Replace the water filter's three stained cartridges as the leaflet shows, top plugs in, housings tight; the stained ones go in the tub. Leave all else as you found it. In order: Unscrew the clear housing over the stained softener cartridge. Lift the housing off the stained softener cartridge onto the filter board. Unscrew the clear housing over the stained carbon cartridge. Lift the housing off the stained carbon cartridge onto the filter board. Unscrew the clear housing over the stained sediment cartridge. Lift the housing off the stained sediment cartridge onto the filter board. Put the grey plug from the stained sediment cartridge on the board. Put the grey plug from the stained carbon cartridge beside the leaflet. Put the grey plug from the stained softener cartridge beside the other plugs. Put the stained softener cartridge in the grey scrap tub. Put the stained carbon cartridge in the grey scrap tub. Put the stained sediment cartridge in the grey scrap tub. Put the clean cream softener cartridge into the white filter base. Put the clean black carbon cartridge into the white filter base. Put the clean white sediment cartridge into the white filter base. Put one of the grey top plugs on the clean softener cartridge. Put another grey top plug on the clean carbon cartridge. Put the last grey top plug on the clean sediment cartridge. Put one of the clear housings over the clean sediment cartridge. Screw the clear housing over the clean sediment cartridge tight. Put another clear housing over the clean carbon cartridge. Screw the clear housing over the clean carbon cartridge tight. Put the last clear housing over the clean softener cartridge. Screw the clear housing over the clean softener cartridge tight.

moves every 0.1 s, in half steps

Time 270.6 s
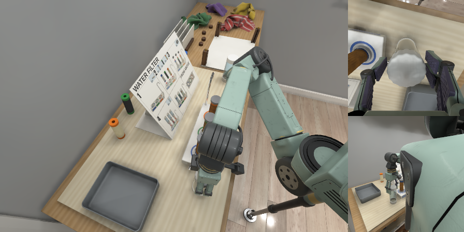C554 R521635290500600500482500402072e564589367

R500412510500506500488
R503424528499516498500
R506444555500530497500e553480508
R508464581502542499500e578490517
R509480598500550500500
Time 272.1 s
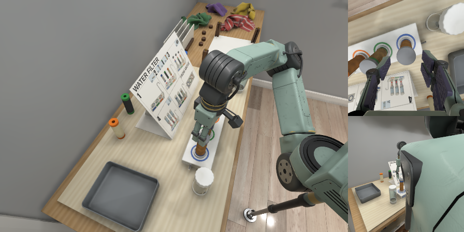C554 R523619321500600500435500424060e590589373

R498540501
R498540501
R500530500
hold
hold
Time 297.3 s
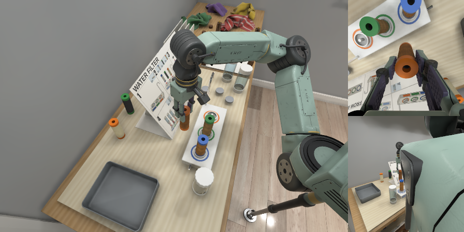C554 R505619340501600500425501434036e590582369

R426506418501492502500e398512494
R426504418500490503500e398514487
R426504418498490501500
R427502419500492500500
R429502418501492502500
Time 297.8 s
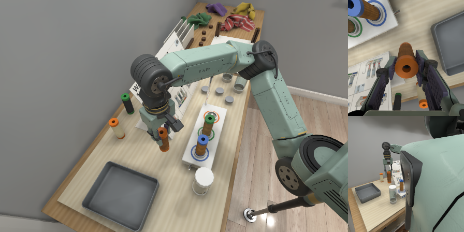C554 R486620318501600500430501428036e563582363

R428502417500490503500
R427502419498490501500e405520456
R426504418498492501500e402526449
R426514418498492501500
R429520421501492502500
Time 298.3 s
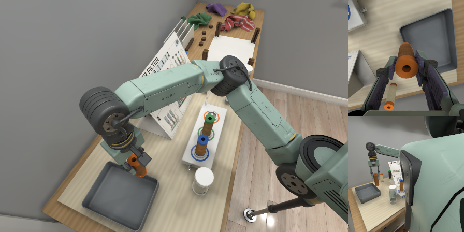C554 R466622296501600500436501423036e538585349

R431530424500492503500
R433540428500492503500
R434554432500494503500
R439560438500494503500
R458558457
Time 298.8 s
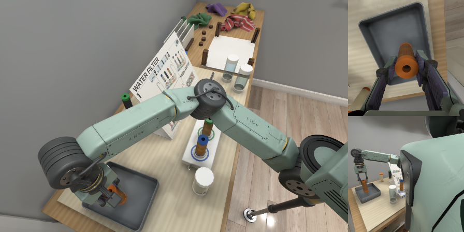C554 R449634277501600500441501419036e521592332

R474552475
R488540491500498500500
R496526498500498500500
hold
R501502502
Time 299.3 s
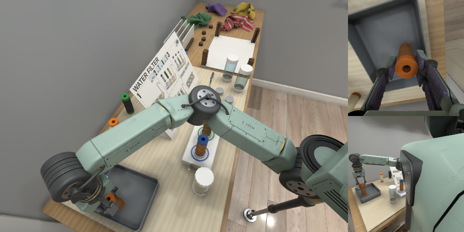C554 R447642275500600500442500419036e517596330

hold
hold
R500502500500500500520
hold
hold
hold
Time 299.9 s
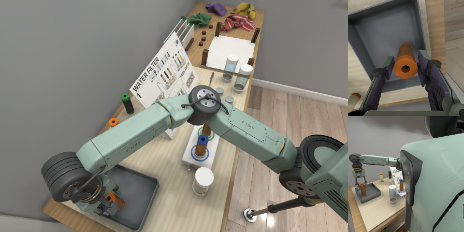C554 R447642275500600500442500419049e518596330

hold
hold
R500486500
R500464500
R504444502
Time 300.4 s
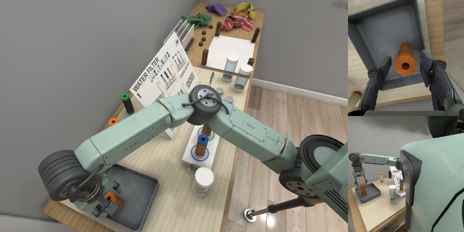C554 R447639275500600500442500419056e518594329

R510436507500502500500
R527438522
R551452542500502500500
R572464559500504500500
R580476567499506498500
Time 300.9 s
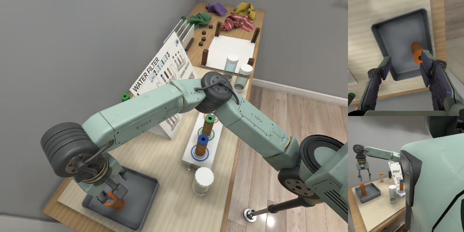C554 R457625283500600500440500420056e526587337

R583484568500506497500
R582490566500506497500
R586492568502506499500
R585494567499506498500e585494564
R584494565499508498500
